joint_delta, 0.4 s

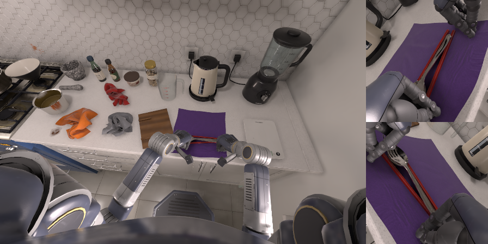R joints 13 -15 -9 115 17 -69 -34, 371 -150 448, -1 -1 -100, 89 46 -1, 0, tips 14 49 124, 23 51 126, 2 46 125, -12 47 122, -28 49 110. L joints -23 -7 -5 109 2 -67 -5, 369 28 447, -2 1 -100, -84 54 2, 0, tips 16 -51 123, 27 -48 125, 5 -40 121, -10 -40 61, -21 -40 55. Torso joints 725. Base. Head 6 57. Camera 101 7 1096, 54 5 -84, 10 -100 0

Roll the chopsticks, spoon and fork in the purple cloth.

R504479514513505495481500t505527486i496482492m502493496l500501500 L487487481506476500532500t502476487i492513494m499506497r500500497l500500497 B500500500
